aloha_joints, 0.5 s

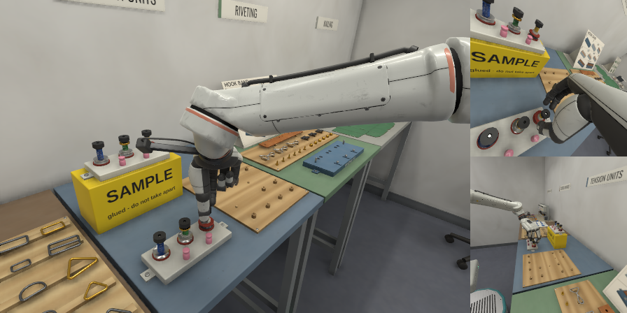R joints -4 8 98 -59 74 61, 634 -75 70, 0 0 -100, 46 -89 0, 43, tips 23 33 176, 33 98 177, 8 97 178, -14 58 85, -31 57 77. Torso joints 334. Camera 369 363 441, 37 -83 -42, -90 -43 5
[-0.068, 0.143, 1.716, -1.030, 1.288, 1.062, 0.32, 0.023, 0.033, 0.176, 0.033, 0.098, 0.177, 0.008, 0.097, 0.178, -0.014, 0.058, 0.085, -0.031, 0.057, 0.077, 0.334]

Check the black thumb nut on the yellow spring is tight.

[-0.068, 0.136, 1.694, -1.029, 1.317, 1.031, 0.33, 0.022, 0.033, 0.177, 0.033, 0.100, 0.178, 0.008, 0.098, 0.178, -0.014, 0.058, 0.091, -0.030, 0.056, 0.084, 0.334]
